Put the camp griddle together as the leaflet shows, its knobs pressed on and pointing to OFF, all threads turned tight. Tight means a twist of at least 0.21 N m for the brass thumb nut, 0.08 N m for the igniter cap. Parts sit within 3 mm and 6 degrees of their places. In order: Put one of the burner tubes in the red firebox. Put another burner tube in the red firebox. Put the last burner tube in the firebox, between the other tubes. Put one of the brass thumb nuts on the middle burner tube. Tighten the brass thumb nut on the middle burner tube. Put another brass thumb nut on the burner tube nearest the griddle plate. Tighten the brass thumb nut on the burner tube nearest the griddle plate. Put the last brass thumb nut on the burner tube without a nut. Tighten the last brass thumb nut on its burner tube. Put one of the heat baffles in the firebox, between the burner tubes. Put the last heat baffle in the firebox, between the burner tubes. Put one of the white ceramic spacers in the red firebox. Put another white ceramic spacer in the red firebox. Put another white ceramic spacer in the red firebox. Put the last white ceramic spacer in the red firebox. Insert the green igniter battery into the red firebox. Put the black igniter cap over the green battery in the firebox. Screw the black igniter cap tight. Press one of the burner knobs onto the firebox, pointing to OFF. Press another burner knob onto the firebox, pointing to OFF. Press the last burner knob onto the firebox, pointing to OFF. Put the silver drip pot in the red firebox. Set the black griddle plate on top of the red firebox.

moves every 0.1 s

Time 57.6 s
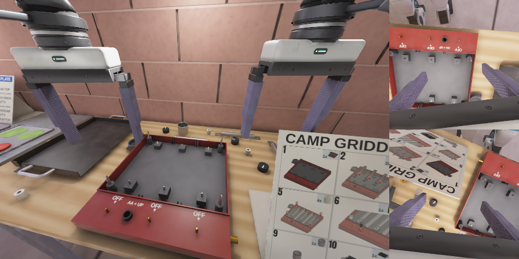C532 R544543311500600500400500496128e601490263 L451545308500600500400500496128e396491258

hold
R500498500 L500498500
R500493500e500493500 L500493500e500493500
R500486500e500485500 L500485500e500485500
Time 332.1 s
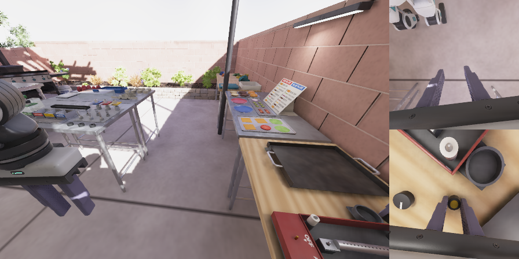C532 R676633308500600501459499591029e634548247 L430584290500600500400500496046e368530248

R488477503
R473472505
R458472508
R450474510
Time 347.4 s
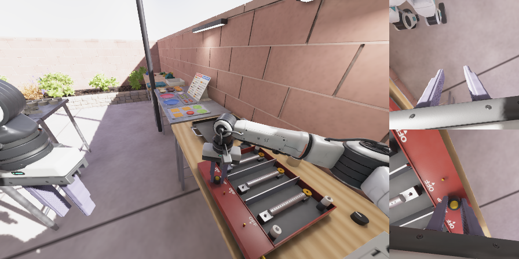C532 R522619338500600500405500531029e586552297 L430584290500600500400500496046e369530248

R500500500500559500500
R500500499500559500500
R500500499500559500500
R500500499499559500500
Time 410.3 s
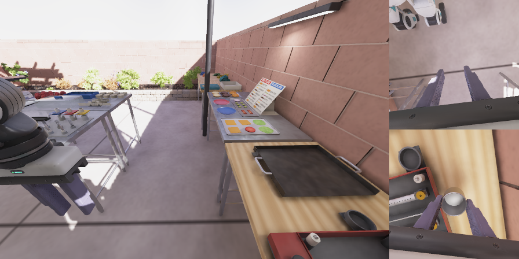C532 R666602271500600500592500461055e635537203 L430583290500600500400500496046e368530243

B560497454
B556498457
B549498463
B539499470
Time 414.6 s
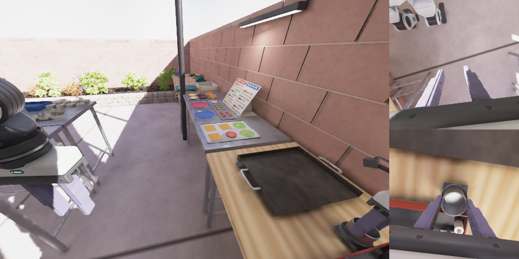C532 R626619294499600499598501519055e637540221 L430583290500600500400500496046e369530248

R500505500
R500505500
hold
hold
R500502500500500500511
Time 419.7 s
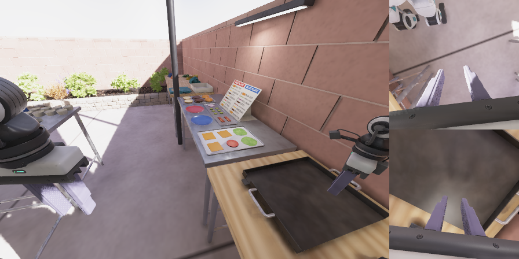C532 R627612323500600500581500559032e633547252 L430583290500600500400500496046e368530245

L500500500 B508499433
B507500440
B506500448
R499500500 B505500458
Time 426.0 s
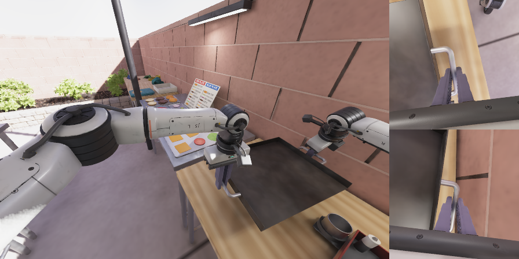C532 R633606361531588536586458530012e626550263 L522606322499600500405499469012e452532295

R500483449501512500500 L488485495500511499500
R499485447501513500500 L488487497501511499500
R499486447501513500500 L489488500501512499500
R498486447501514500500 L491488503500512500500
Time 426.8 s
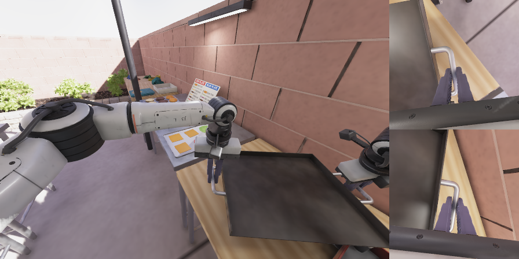C532 R632602316542588522590458493012e636544234 L515602325499600500401499510012e445531296

R490487446500514500500 L498488503500512499500
R489487447500514500500 L499488502501512499500
R488488448500514500500 L500488500501512500500
R488489453500512499500e500497480 L501489500501510500500
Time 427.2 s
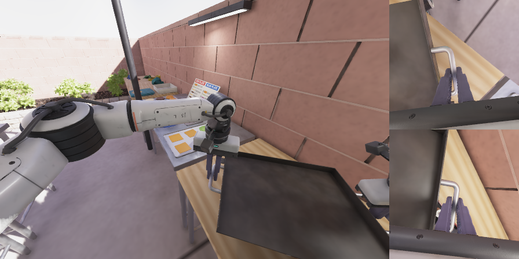C532 R628600294546588513587458474012e637540222 L515600326499600499405500530012e446531296

R490489462500510499500e499500484 L502490499501508500500
R494491478500506500500 L501491499501504499500
R497493491
hold
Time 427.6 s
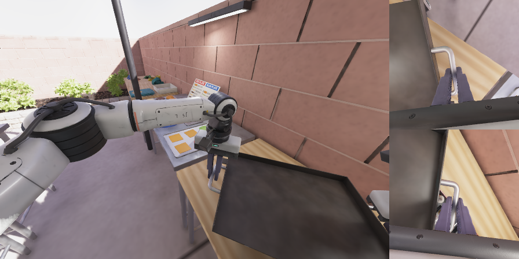C532 R626599286546588510586459469012e637540217 L515600326500600500407500536012e446531296

R499492498500501499500
hold
R498493498
R498493498
L498492498
L497491497501498500500
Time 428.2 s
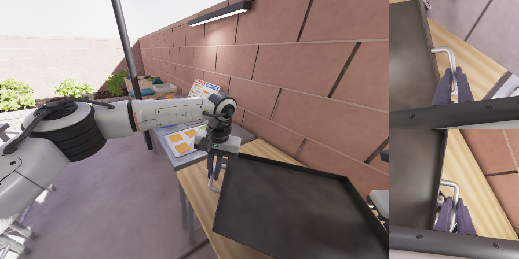C532 R626599286546588510585458469012e637540217 L515600326500600500407500536012e446531296

hold
hold
hold
B500500499
B500500493
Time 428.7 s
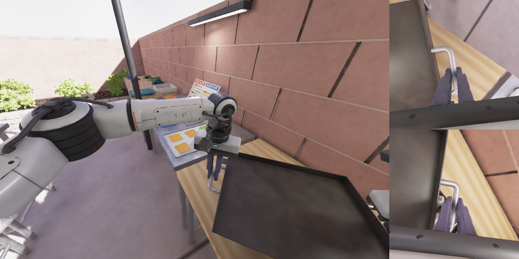C532 R626599286546588510586459469012e637540217 L515600326500600500406500535012e446531296

B500500482
B500500470
R500493496 L500492498 B500500458
R500493496 B500500448
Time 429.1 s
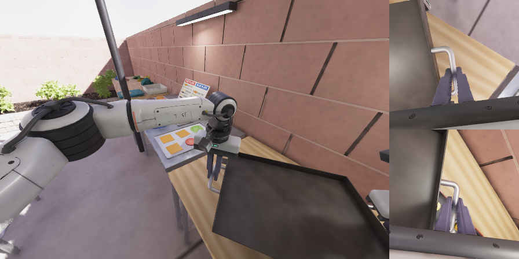C532 R626599286546588510586458469012e637540217 L515600326500600500406500535012e446531295

R500493496500502499500 B500500440
L499492498 B500500434
R499493496 B500500428
R499493496 L499492498501499500500 B500500425
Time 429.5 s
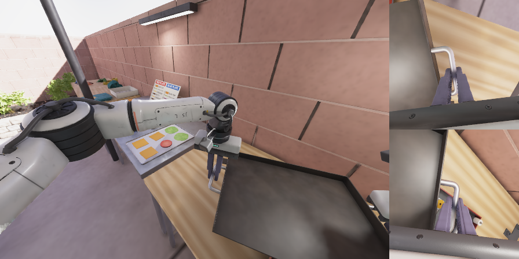C532 R626599286547588510585458469012e637540216 L516600326500600500407500536012e446531295

B500500424
B500500425
B500500427
B500500432
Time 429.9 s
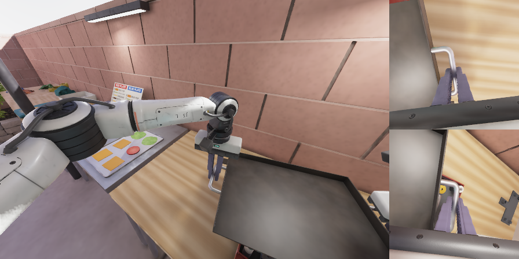C532 R626599286547588510585458469012e637540216 L516600326499600500407500536012e446531295

B500500439
B500500448
B500500457
B500500468
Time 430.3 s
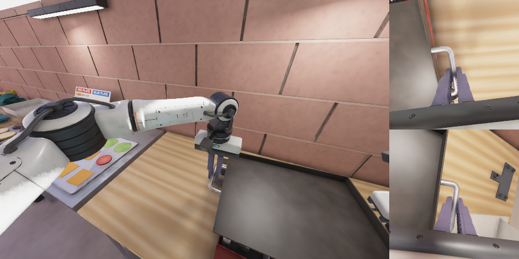C532 R626599286547588510585458469012e636540216 L516600326499600500407499536012e446531296

R497493499 L496492499 B500500479
hold
R497492500500501499500
R498492499
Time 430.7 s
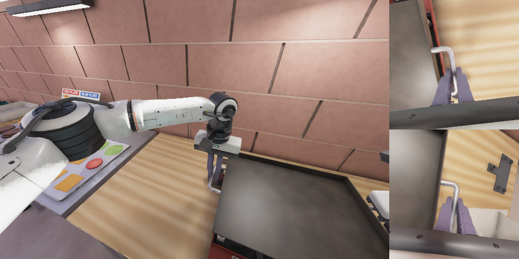C532 R626599286547588510585458469012e637540217 L515600326499600500406499535012e446531296

hold
hold
R497500498500500500500 L499499498
R497507499 L498507499
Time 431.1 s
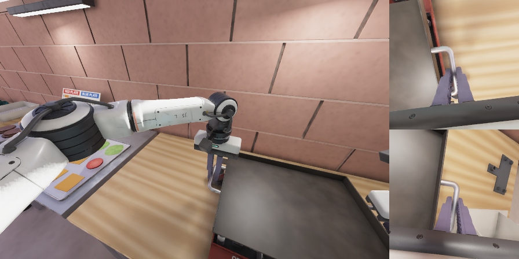C532 R626600287547588510585458469012e637540217 L515601326500600500406499535012e446531296

R497508498 L498508499
R497503498 L499503500
R497500498 L499500499
R497501498 L499500498
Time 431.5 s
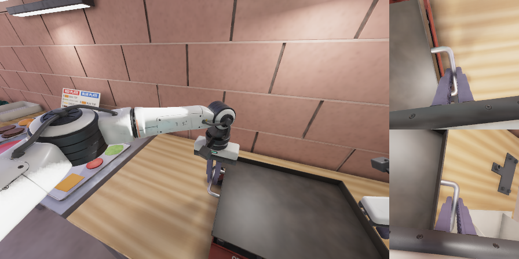C532 R626606287546588510585458469012e637540218 L515606326500600500407499535012e446534296

R497501498 L499500498
R497500498 L499500498
R498497498
hold
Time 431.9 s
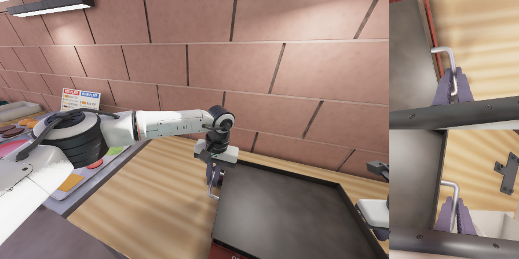C532 R626608287546588509586458470012e637540218 L515609326499600500406499535012e446536296

hold
R498493498500500500500
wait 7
R499499499501500499511 L499500499500500500510
R498498499 L499498499
R494491498501501500500 L499490499
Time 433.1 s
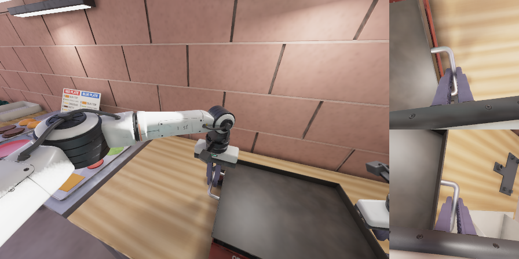C532 R626608287547588510585458470012e637540219 L515609327499600500407500536012e447536297

R489481497 L499479499
R484470495 L498471498
R485470496 L499468499500500500500
R493474498 L500470500
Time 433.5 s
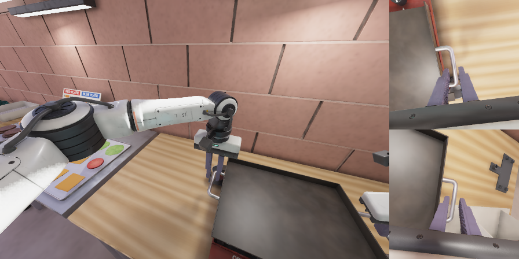C532 R621597286547588511585458468023e638541221 L515597326500600501406500535022e447530296

R500479500 L500477500
R502488500 L500488500
L500496500
hold
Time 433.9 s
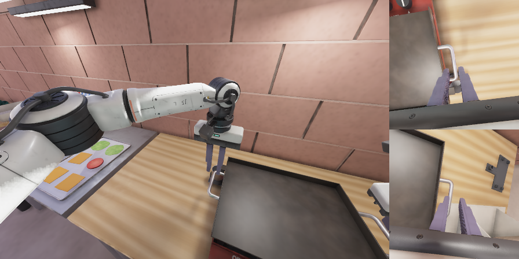C532 R621592286547588510585458469023e637541221 L515591326500600500407499536022e447527295

hold
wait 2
L500500501
L501501502
hold
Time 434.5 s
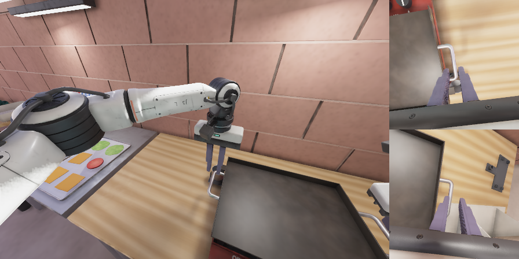C532 R621592286547588510585458469023e638541222 L516591327500600500407499536022e447527295

L501500500
hold
hold
R498487500500500500540 L500486500500500500540
R496476499500500500540 L500475500500500500540
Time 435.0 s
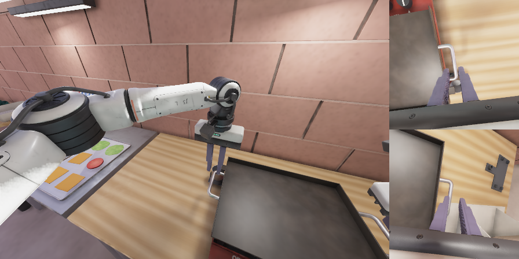C532 R621590286547588510585458469023e637541222 L516589327499600500407499536022e448526295

R496478498500500500540e500496506 L500476500500500500540e502492497
R497485499500500500540e500491504 L500483500500500500540e502491497
R497488500500500500535e499489502 L500487500500500500540
R497488500e499487502 L500487500500500500528e500494498
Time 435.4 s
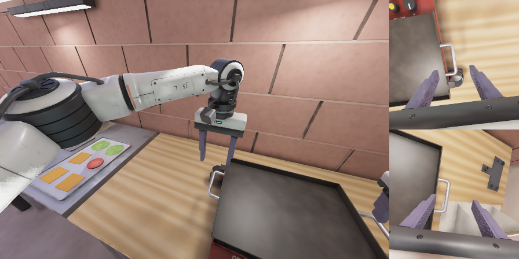C532 R619582285546588511585459469090e637538224 L516581327500600501406500535083e449522294

R498487499e499486501 L500488499e502495497
R498487499e498488500 L500488500
R497485500e498485500 L500484500
R496480500e496480502 L500478500
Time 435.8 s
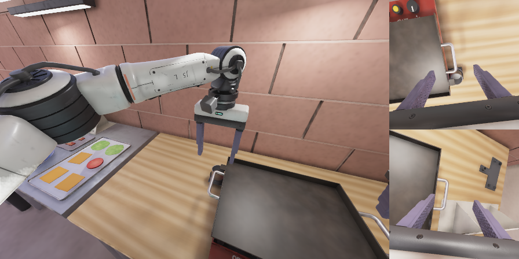C532 R618576285547588510585458468090e637532224 L516574327500600500406499535090e450519293

R495479499e496481502 L500478500
R497487500 L500487500
hold
hold
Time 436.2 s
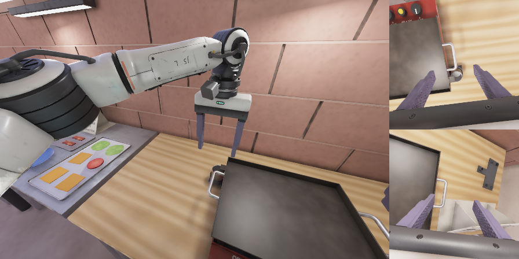C532 R617570285547588511585459469090e636527225 L516569327500600500407500535090e451516292

hold
hold
hold
hold
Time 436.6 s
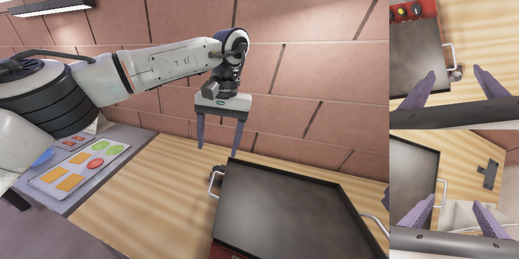C532 R617570285547588511585459469090e636527225 L516569327500600500406500535090e451516292

hold
hold
hold
hold
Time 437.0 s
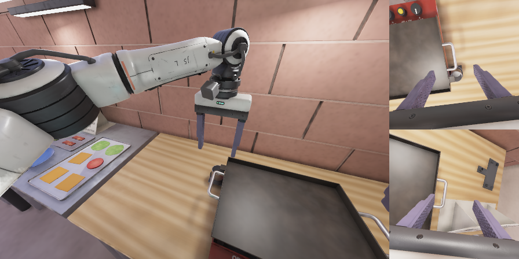C532 R617570285547588511585459469090e636527225 L516569327500600500407500535090e451516292

done
